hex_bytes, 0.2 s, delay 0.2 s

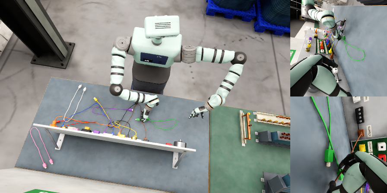R 45 1279 303, -50 87 3, -7 0 -100, 23, tips 14 15 94, 14 65 97, 5 36 67. L 438 1119 268, 1 86 -50, 100 0 3, 60, tips 13 11 103, 13 -87 105, 6 -36 62. Base. Camera 1290, 6 93 35, 100 -6 0

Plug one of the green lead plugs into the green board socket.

8008008008008008000007F67E77FF80381F7FD8028897FE8028017FC80080080043A800800800800800800800800800800800800
